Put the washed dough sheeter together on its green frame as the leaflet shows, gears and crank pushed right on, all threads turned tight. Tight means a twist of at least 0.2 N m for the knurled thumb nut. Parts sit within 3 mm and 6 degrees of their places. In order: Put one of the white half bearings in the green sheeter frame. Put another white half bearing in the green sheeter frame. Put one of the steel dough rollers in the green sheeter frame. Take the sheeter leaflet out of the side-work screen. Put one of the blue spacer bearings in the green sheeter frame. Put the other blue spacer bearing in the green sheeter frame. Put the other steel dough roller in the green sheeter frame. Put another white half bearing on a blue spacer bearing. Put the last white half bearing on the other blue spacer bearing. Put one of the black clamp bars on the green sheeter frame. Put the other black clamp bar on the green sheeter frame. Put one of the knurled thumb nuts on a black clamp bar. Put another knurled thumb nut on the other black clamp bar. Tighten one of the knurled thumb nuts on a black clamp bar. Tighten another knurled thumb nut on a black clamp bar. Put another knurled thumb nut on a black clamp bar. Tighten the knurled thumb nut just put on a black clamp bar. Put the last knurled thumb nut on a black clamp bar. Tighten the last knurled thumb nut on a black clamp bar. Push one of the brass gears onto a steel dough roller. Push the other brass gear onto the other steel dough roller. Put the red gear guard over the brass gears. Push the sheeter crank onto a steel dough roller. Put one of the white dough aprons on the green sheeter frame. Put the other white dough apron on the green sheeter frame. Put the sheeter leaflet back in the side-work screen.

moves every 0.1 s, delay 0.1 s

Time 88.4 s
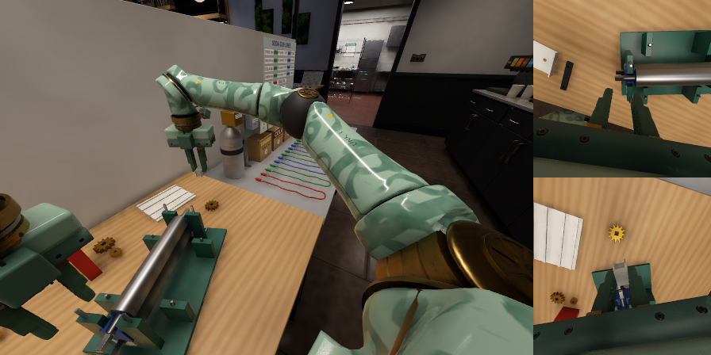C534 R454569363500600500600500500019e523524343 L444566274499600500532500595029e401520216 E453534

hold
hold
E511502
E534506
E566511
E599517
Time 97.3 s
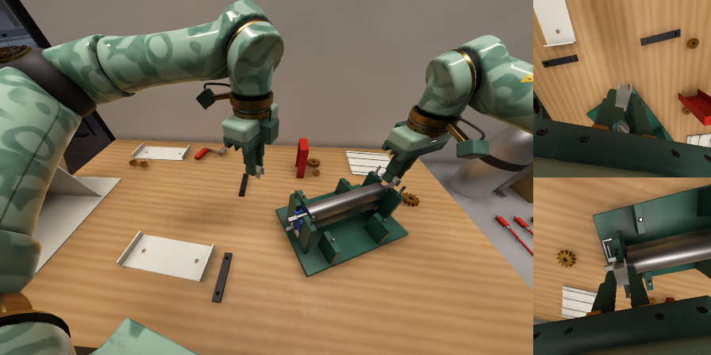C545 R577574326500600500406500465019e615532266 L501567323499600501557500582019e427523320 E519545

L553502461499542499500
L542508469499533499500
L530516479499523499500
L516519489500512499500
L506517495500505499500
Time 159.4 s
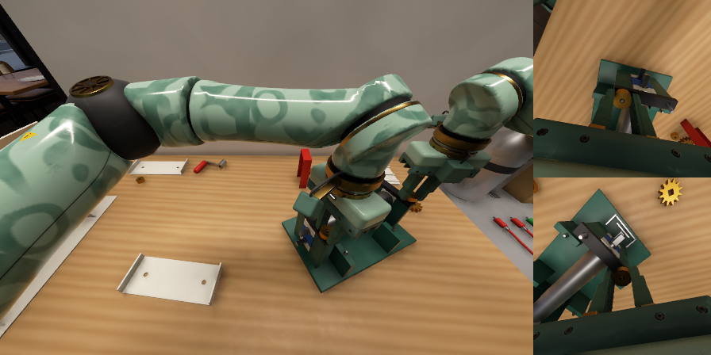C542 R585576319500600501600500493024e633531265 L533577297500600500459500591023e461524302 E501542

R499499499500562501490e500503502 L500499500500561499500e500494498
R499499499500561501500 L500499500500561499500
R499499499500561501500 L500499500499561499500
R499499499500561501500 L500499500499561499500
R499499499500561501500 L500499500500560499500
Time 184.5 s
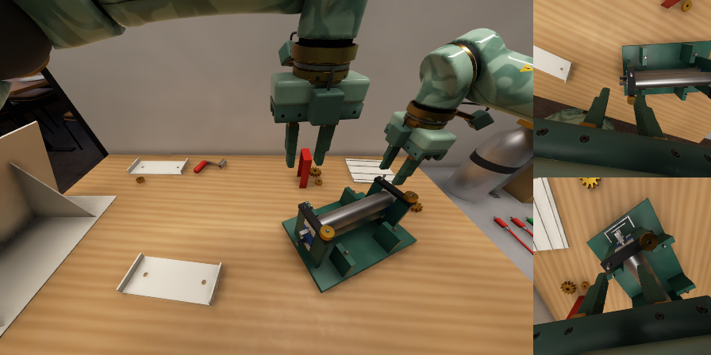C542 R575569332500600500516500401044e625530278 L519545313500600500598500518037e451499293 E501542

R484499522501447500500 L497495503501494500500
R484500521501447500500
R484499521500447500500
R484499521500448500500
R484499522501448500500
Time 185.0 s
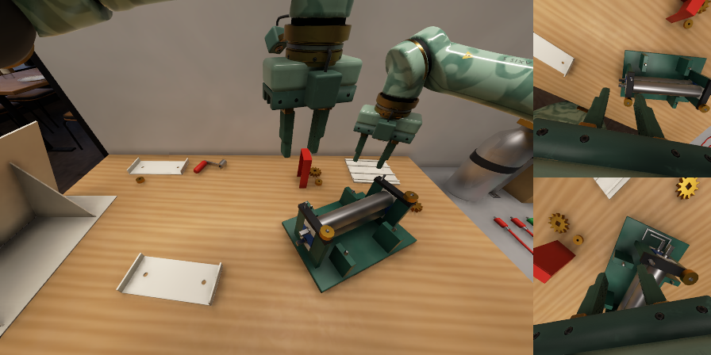C542 R567569342499600500586500449044e614525287 L518543314500600500596500527037e450497292 E501542

R484499522501447500500
R484499521500447499500 L500499499
R484500521500447499500
R484506522500447500500
R484515522500447500500
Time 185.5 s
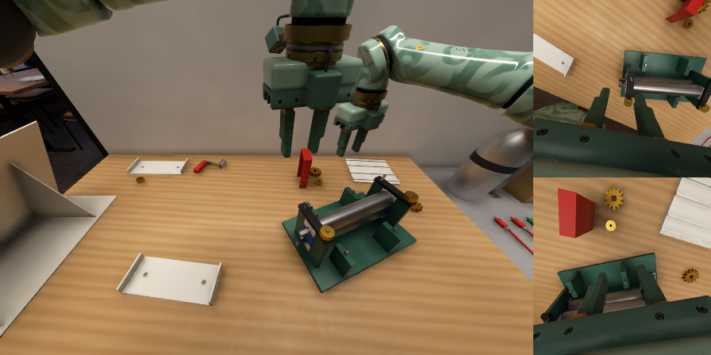C542 R559569354500600499590500543044e600521295 L518543314500600500596500527037e450497292 E501542

R484526521500448500500
R485537520500450500500
R488544516501459500500
R492547511501472500500
R496542505500485500500
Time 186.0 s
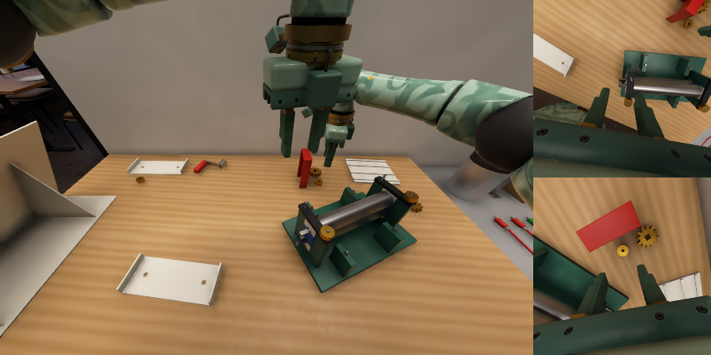C542 R550587365500600500518500598044e587528301 L518543314500600500596500527037e450497292 E501542

R498533501
R499521500501499500500
R500510499
R500503499
hold
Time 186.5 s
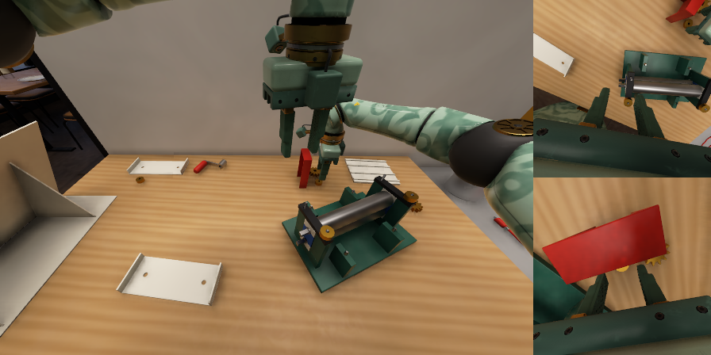C542 R549600366500600500510500600044e584536303 L518543314500600500596500526037e450497292 E501542

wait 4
R501499499
hold
hold
hold
R499506499
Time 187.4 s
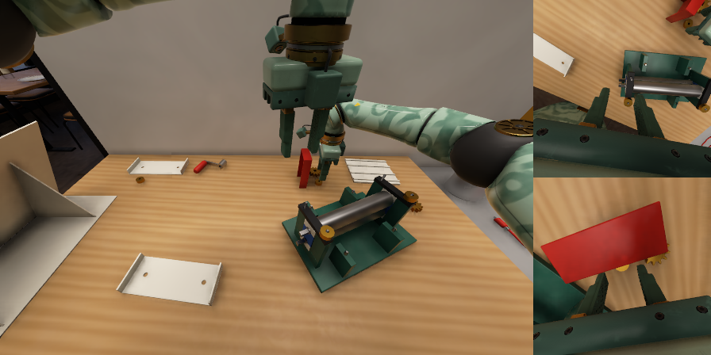C542 R549600366500600500510500600044e585536303 L518543314500600500596500527037e450497292 E501542

R498514499
R498519499
R499518499
R499515499
R499511499
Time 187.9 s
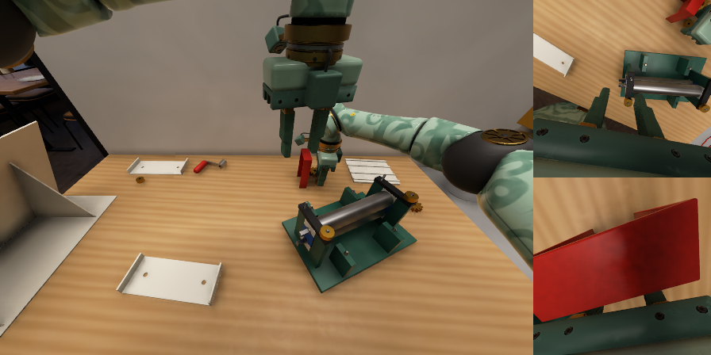C542 R549607366500600500510500600044e584540303 L518543314500600500596500527037e450497292 E501542

R499507499
hold
hold
R500499499500500500472
hold
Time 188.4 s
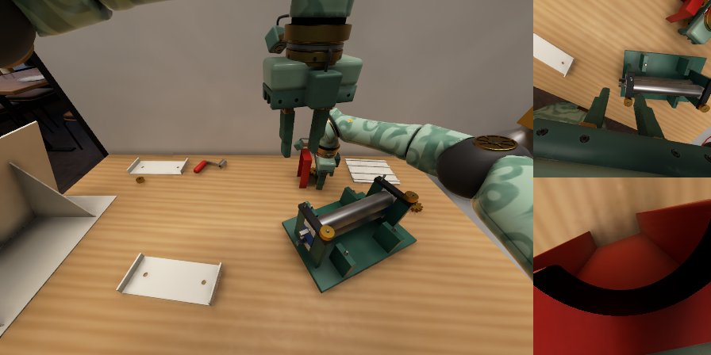C542 R549611366500600500510500599044e584543303 L518543314500600500596500527037e450497292 E501542

hold
hold
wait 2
R500491500
R500481500
R500468499
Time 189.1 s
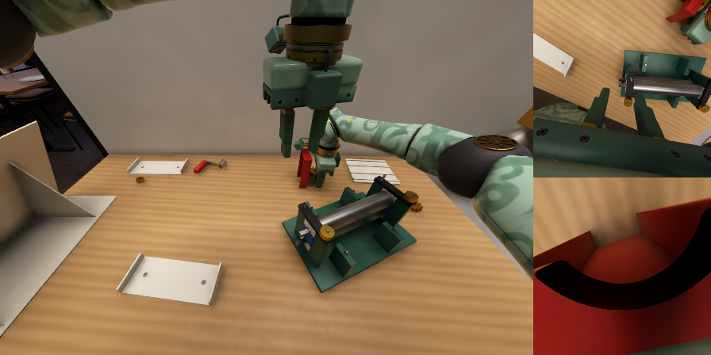C542 R549609366500600500510500599025e584542303 L518543314500600500596500527037e450497292 E501542

R502459497500497500500
R509454491500487500500
R516453483499476500500
R524453474498463500500
R530454467498454500500
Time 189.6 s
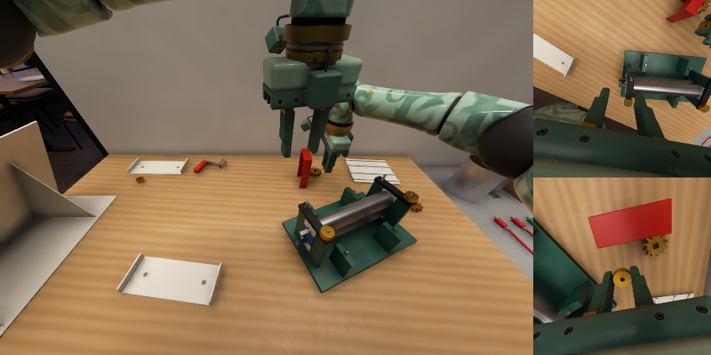C542 R551591363500600501497499600025e591529300 L518543314500600500596500527037e450497292 E501542

R533457463498449500500
R534462462498447500500
R533475463498447500500
R532488465498450500500
R525498472499460500500
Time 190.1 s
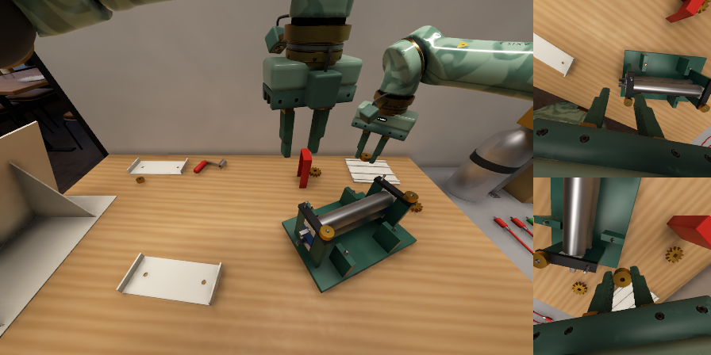C542 R569568344499600501416499554025e612515285 L518543314500600500596500527037e450497292 E501542

R518503480499472499500
R509505489499484499500
R503505495
hold
hold
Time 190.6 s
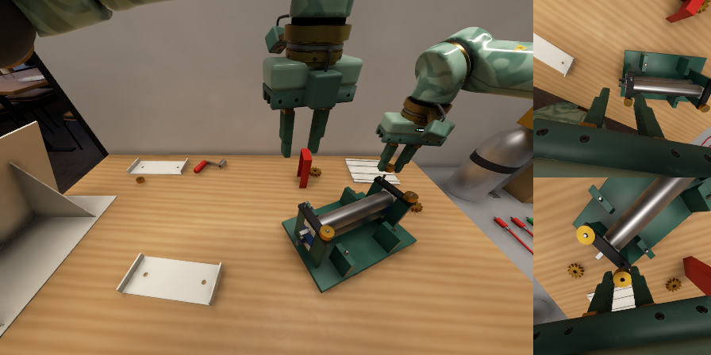C542 R577569336500600500401500512025e621515277 L518543314500600500596500527037e450497292 E501542

hold
R500501499
R500503499501500501500
R500504499
R500504498501500500500
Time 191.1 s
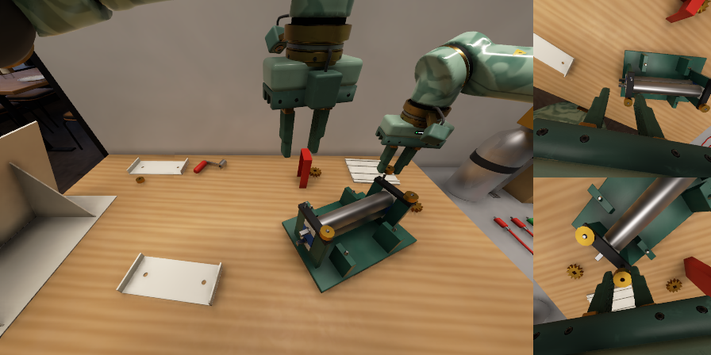C542 R578571335499600501401499512025e621516277 L518543314500600500596500527037e450497292 E501542

R500504499501500500500
R499504499
R499505499
R500506499
R500506499
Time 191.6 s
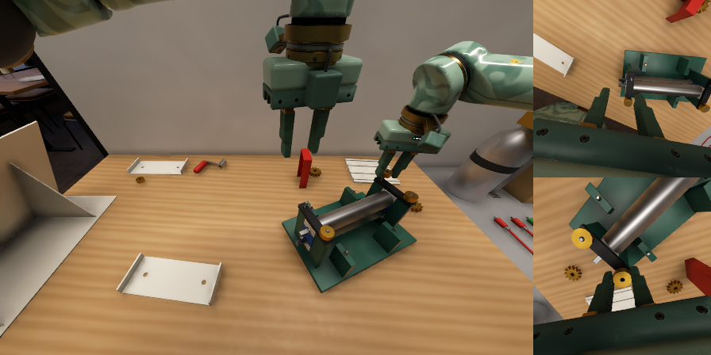C542 R577573335499600502401499512025e622517276 L518543314500600500596500527037e450497292 E501542

R500506499500502500500
R500504500500513500500
R499502500500526500500
R499502500500542501500
R499502500500555501500
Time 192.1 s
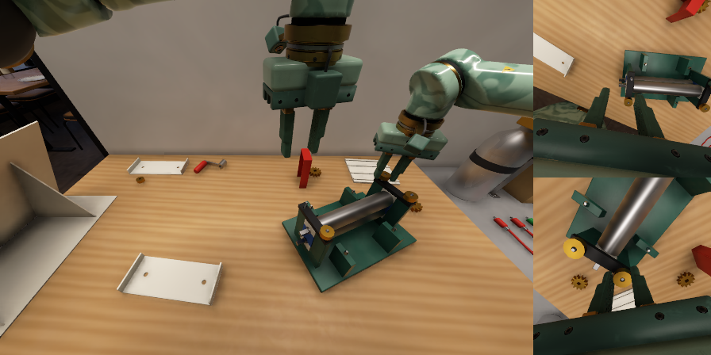C542 R577575335499600502407499538025e622519277 L518543314500600500596500527037e450497292 E501542

R499502500500561501500
R500502500500561502500
R500502500500561502500
R500502500500562502500
R500502500500562501500
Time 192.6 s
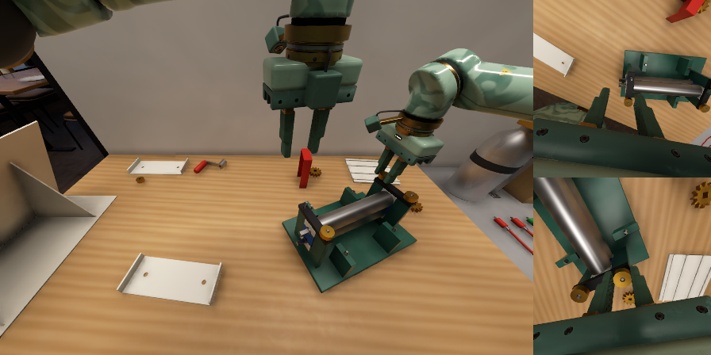C542 R577575336499600501491498600025e623522278 L518543314500600500596500527037e450497292 E501542

R500502500500562501500
R500502499500562501500
R500502499500562501500
R500502499500561501500
R500502499500561502500
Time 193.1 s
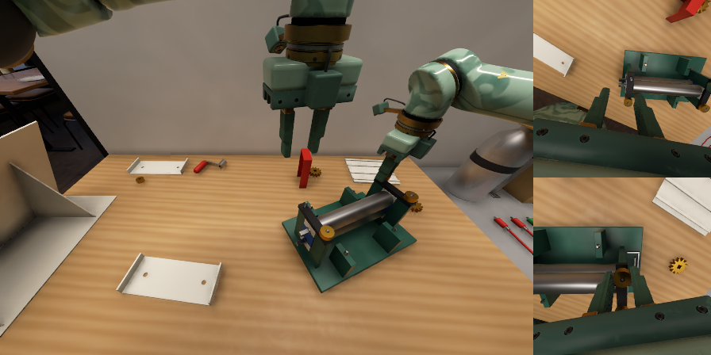C542 R577575336499600502580499560025e623525278 L518543314500600500596500527037e450497292 E501542

R500502498500562502500
R500502498499562501500
R500502498499562501500
R499502498499561502500
R499502498500561502500e501505500
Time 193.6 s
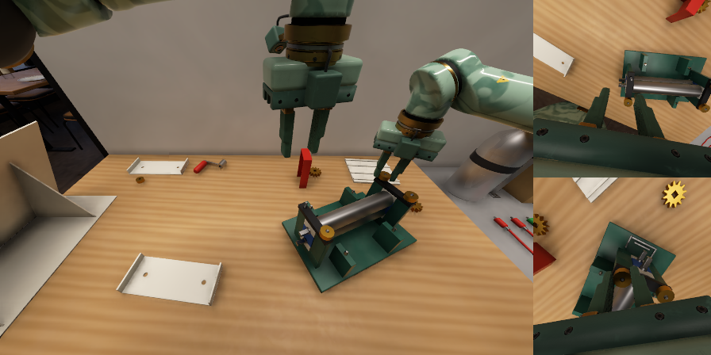C542 R578575336499600502583502444025e623529279 L518543314500600500596500527037e450497292 E501542

R499502498500561502500
R499502498499562502500
R499501498499562502500
R498501498500561501500
R498501498500561501500
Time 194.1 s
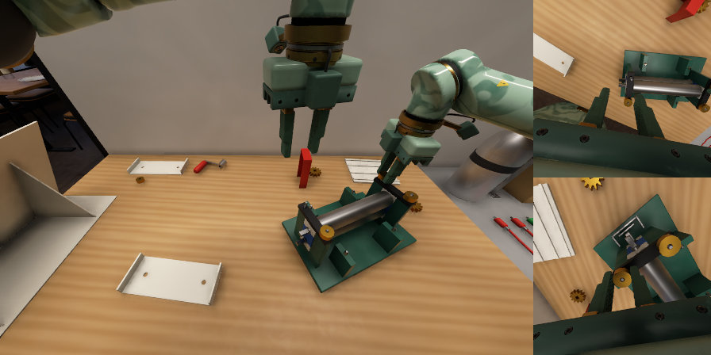C542 R578576336499600502486502401025e624532279 L518543314500600500596500527037e450497292 E501542

R498501499500561502500
R498501499500560502500
R498501499500550501500
R498501499500537501500
R498501499500520501500
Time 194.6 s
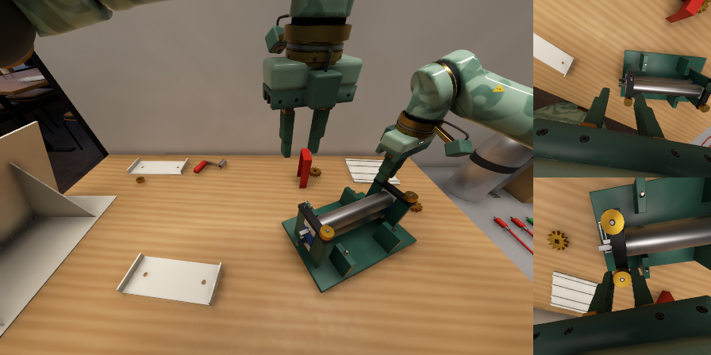C542 R578576335500600502409500459025e624537280 L518543314500600500596500527037e450497292 E501542

R499501499500507501500
hold
hold
R499501499499500500510
R499501499499500500508
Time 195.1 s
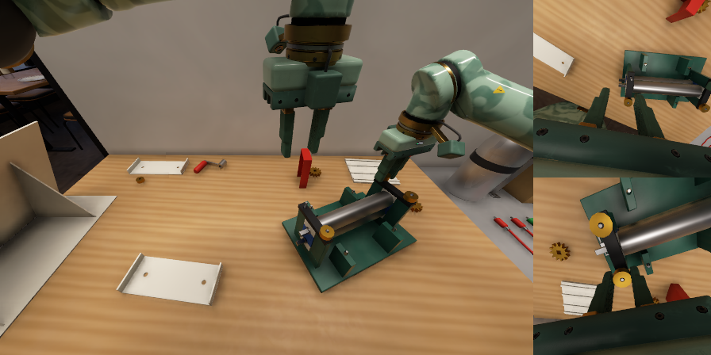C542 R578576335499600502405500469029e624538280 L518543314500600500596500527037e450497292 E501542

R499500500
hold
R499499500500488500500
R499498500500468500500
R500497500500451500500
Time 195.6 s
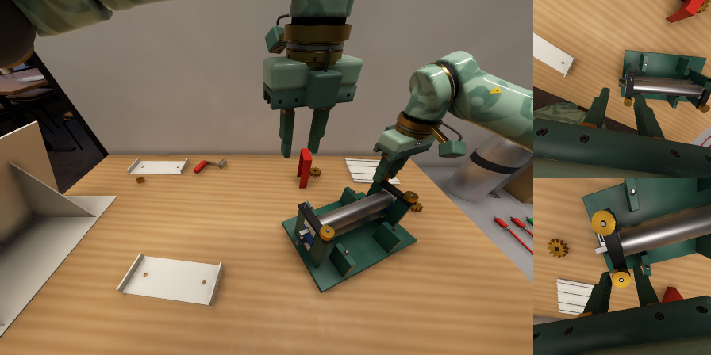C542 R577576335499600501410500457033e623538280 L518543314500600500596500527037e450497292 E501542

R500498500501443499500
R500499500501440499500
R500500499500439499500
R500499499500439499500
R500499499500439499500
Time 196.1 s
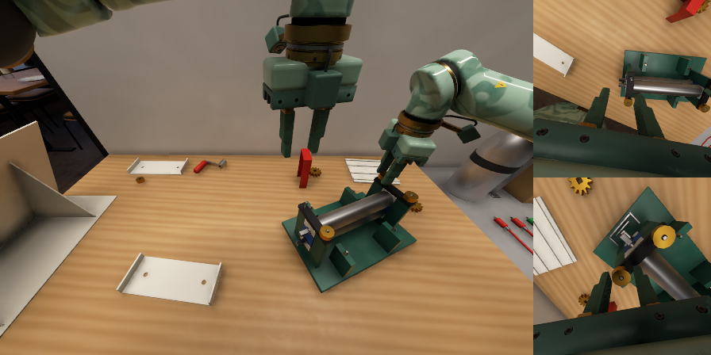C542 R577576336499600501493501400033e624533280 L518543314500600500596500527037e450497292 E501542

R500499499500439499500
R500499500500439499500
R500499500501439499500
R500500500501439499500
R500500499500440499500
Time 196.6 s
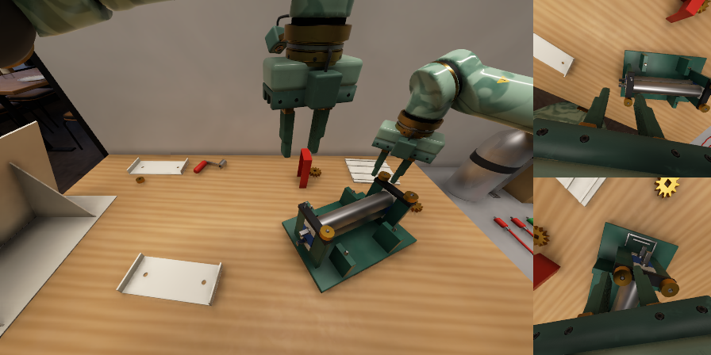C542 R577576336499600502581502442033e624529279 L518543314500600500596500527037e450497292 E501542

R500499499500440499500
R500499500500439499500
R500499499500439499500
R500499499500441499500
R500499499500444500500
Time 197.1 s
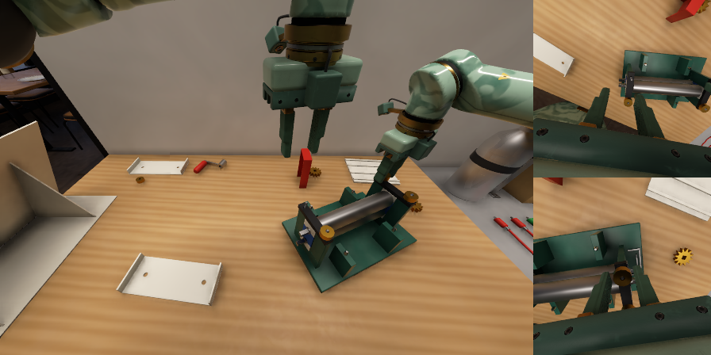C542 R578576336499600501582500557033e623526278 L518543314500600500596500527037e450497292 E501542

R500499500500457500483
R500500500500479500500
hold
hold
R499500499500512500500
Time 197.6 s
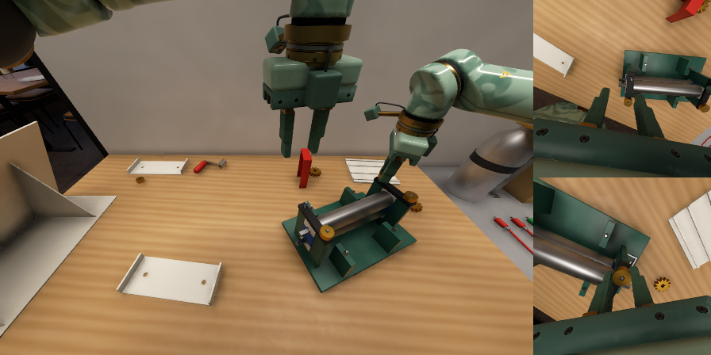C542 R578575336499600501545500589025e623524278 L518543314500600500596500527037e450497292 E501542

R499500499500533500500
R499500499500549501500
R500500499500558501500e501503500
R500500499500561501490
R499500498500561501500
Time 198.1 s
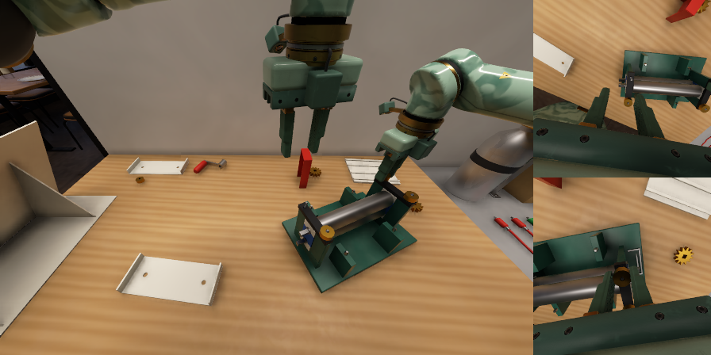C542 R578575336499600502594501535024e623525278 L518543314500600500596500527037e450497292 E501542

R499500498500561501500
R499500498500561502500
R499500498500561502500
R499499498500561502500
R499499499500561502500
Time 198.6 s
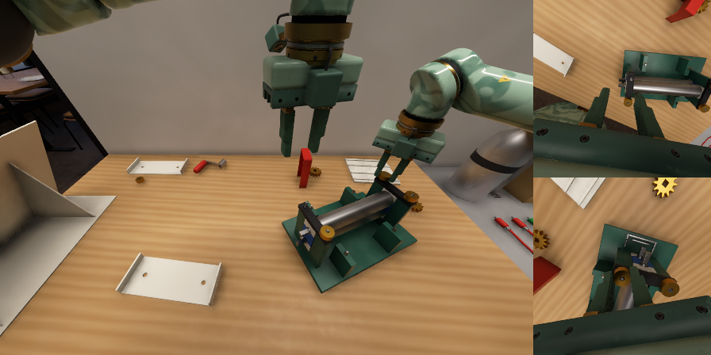C542 R578575335500600502572502431024e624529279 L518543314500600500596500527037e450497291 E501542

R498499499500561502500
R498499499500562502500
R498499499500561502500
R498499499501561502500
R498499499501561502500
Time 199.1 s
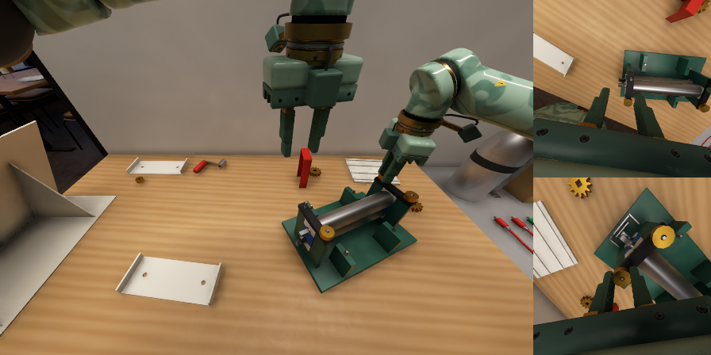C542 R578575335500600501469501405023e623533280 L518543314500600500596500527037e450497291 E501542

R498499499501559502500
R498499499501556501500
R498499499500543501500
R498499500500521501500
hold
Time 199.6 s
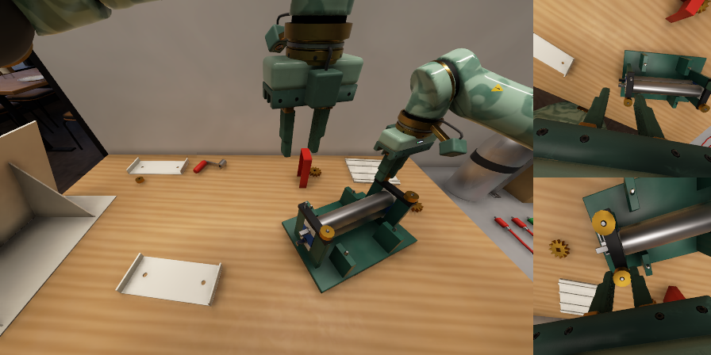C542 R578575335500600501405500468023e623538280 L518543314500600500596500527037e450497291 E501542

hold
R499499500501500501500
hold
hold
R499499500500500500510
hold
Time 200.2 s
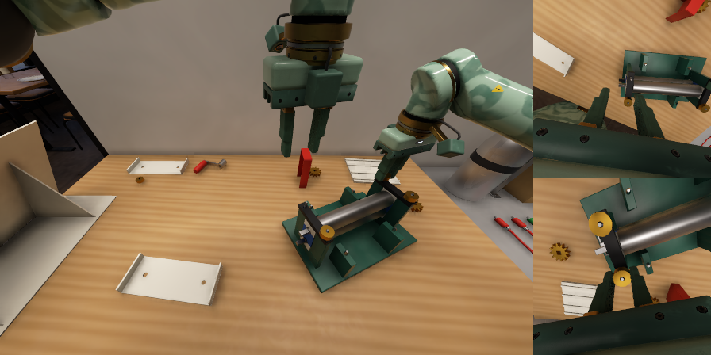C542 R578575335499600501405500470023e623538280 L518543314500600500596500527037e450497292 E501542

hold
hold
R500499499500488500500
R500499499500467500500
R500499499500450500500
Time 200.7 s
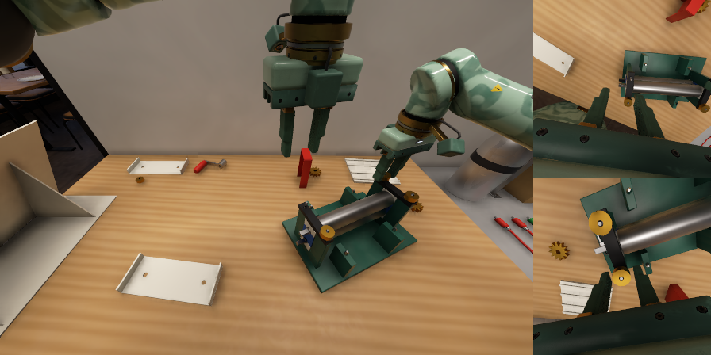C542 R578575335499600501407500464033e623538281 L518543314500600500596500527037e450497291 E501542

R500500499500442499500
R500499500500440499500
R500499500500440499500
R500499499500439499500
R500499499500439499500
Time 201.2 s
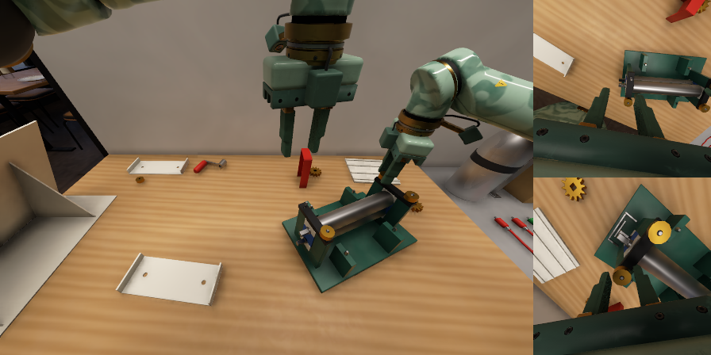C542 R578575336499600501471501404033e623533280 L518543314500600500596500527037e450497291 E501542

R500500499501439499500
R499500499500439500500
R500499499500439499500
R500499500500440499500
R500499500500440499500
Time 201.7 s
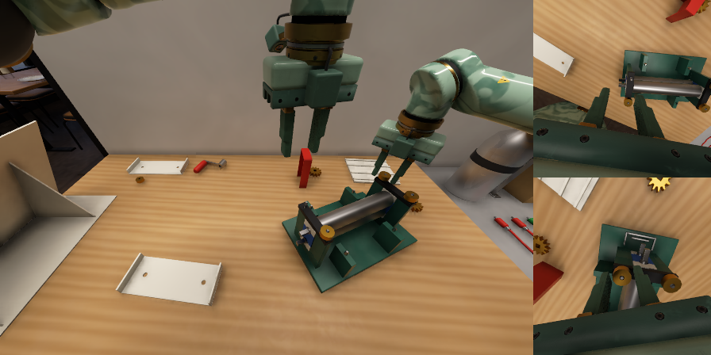C542 R577575335499600501581502442033e624529279 L518543314500600500596500527037e450497291 E501542

R500499500501439499500e500490497
R500499499500439500500 Le500502502
R500499499500439499500
R500500500500441499500
R500499500500444499500
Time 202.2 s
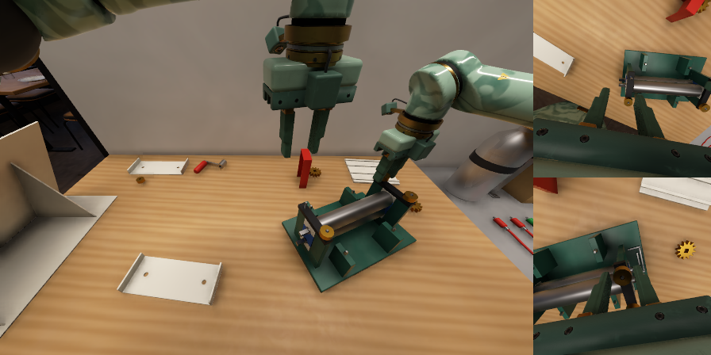C542 R578576336499600501588500547033e623525278 L518543314500600500596500527037e450498292 E501542

R500499499500458500483
R499499499500479500500
hold
hold
R500499499500512500500
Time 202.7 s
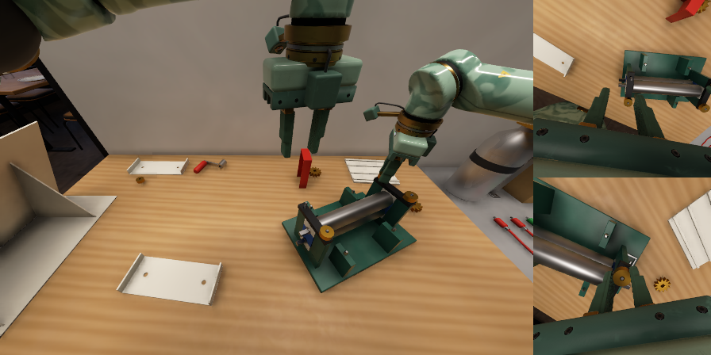C542 R577576336499600501545499589024e623524278 L518543314500600500596500527037e450498292 E501542

R500499499500533501500
R500499499500550501490
R499499499500558501500
R499499499500560501500
R499499499500561501500
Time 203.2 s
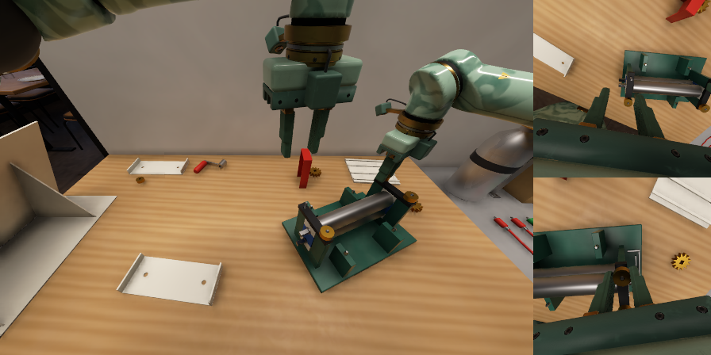C542 R578576336499600501590500545024e623526278 L518543314500600500596500527037e450498292 E501542

R499499499500560501500
R499499499501560502500
R499499499501561502500
R499499499500561502500
R499499499500561502500e501505500
